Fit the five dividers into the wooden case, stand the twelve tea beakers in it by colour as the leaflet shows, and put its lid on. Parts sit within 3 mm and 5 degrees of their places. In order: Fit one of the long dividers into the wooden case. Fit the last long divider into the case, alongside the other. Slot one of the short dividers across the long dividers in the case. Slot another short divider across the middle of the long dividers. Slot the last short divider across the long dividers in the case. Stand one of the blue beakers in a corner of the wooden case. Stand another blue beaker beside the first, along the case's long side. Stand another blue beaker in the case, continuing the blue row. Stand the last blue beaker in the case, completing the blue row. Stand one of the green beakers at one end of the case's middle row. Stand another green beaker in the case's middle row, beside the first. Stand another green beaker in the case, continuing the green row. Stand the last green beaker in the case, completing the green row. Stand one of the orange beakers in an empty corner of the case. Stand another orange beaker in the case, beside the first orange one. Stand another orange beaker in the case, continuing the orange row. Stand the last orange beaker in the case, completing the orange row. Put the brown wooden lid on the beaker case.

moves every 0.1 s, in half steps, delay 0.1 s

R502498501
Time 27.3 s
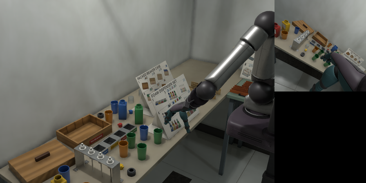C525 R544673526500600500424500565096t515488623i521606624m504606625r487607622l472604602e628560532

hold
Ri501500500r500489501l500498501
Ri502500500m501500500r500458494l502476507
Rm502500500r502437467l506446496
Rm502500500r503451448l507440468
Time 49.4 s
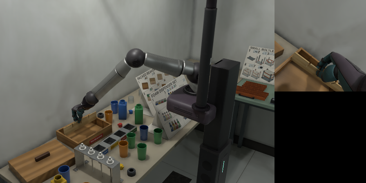C525 R409728629494599509422490561000t516540624i524554625m506553625r490543556l479540553e499617599

hold
R502498501
hold
hold
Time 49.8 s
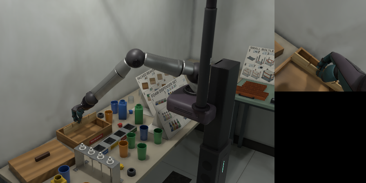C525 R409728629495599509422490562000t516540624i524554625m506553625r490543556l479540553e499618599

R502506501
R502514499
R502524499499500502500
R502528501
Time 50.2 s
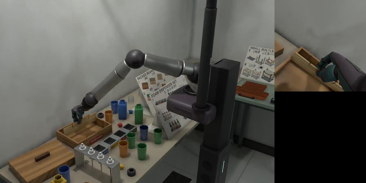C525 R409730629495599509422490562000t516540624i524554625m506553625r490543556l479540553e498619599

R502532501
R502534501
R502532501
R502528501
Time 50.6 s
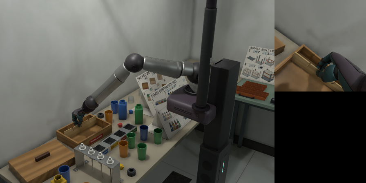C525 R409736629494599508422490562000t516540624i524554625m506553625r490543556l479540553e497623598

R502520501499500502500
R502514501
hold
hold
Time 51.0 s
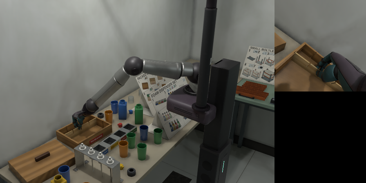C525 R409740629493599508422490562000t516540624i524554625m506553625r490543556l479540553e497627597

hold
Rt501508497i499496498m500496498l500499501
Rt500499500i500499500m500499500l500500501
Rt500498500i500502500m500502500l500501500
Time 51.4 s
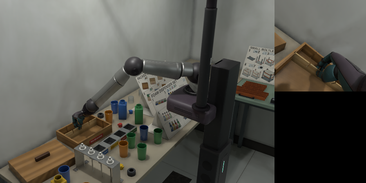C525 R409740629493599508422490562000t516539624i524554625m506553625r490543556l478539553e497628597

Rt500497500i500504500m500505500l500501500
Rt500496500i500507500m500507500r500499502l501500501
Rt500496500i500505500m500505500r500498506l501500502
Rt500498500r500499504
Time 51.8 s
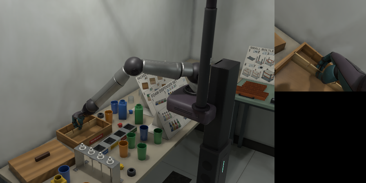C525 R409740629493599508422490562010t515534624i524559625m506559625r490542557l478540554e496628597

Rr500497504l500500502
Rr500498503
Rr500499503l500500502
R504488499r500500502
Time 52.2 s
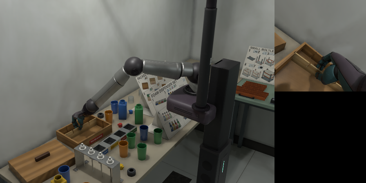C525 R409740629493599508422490562012t515533624i524560625m506560625r490539562l478540556e497628597

R504468499r500500502l500500502
R508436502e510444515
R514400508r500501501e519414522
R530380519500502500500r500501501l501500501
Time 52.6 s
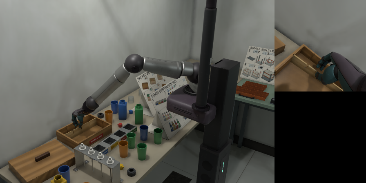C525 R409734629493599508422489562012t515533624i524560625m506560625r490539565l478540558e497624597

R547372530500504500500r500501501
R567380542500508500500
R580392555500510500500l500499501
R592408562499512498500
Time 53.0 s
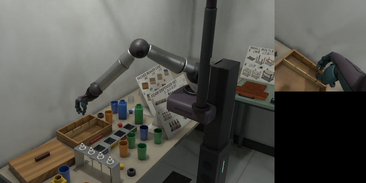C525 R417713635493599509424489564012t515533624i524560625m506560625r490540566l479540559e504605599

R601420569499512498500
R608432573501514498500
R611442576500516500500
R615450577500518500500
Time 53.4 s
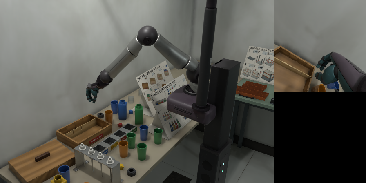C525 R433700646494599509429490569012t515533624i524560625m506560625r490540566l478539560e514589600

R616456580500520500500
R618462580500522500500e544456505
R618466580500522500500
R620470583500524500500
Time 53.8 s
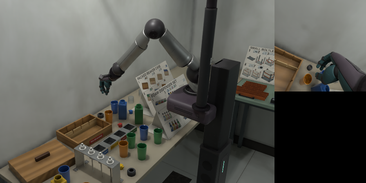C525 R452693659495599509437489577012t515533624i524560625m506560625r490540566l478539560e522580599

R620474583500524500500
R620478581500524500500
R620482581500524500500
R622482581500526500500
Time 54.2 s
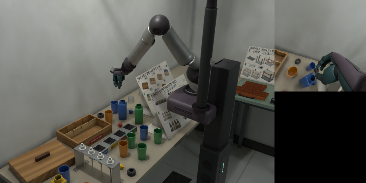C525 R472689673496599510448489585012t515533624i524560625m506560625r490540566l478539560e527576599

R622484583500528500500
R622486583500528500500
R622490583500528500500
R622492583502528501500
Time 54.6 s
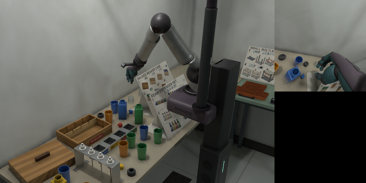C525 R492686687497599510462489592012t515533624i524560625m506560625r490540566l478539560e529574601

R622492581502528501500e483510530
R620494583502528501500e482510539
R622494583500528500500e485508552
R622496583500528500500
